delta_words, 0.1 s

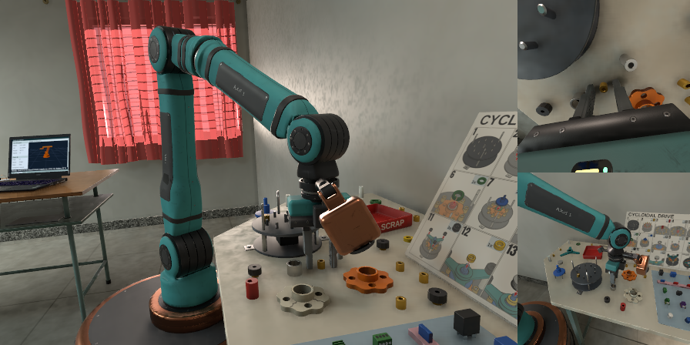R 99 267 570, 0 100 0, 100 0 -1, 33. Camera 282, -1 17 99, 100 6 0

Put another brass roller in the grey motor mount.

R up 1 tipaway 0 close 33
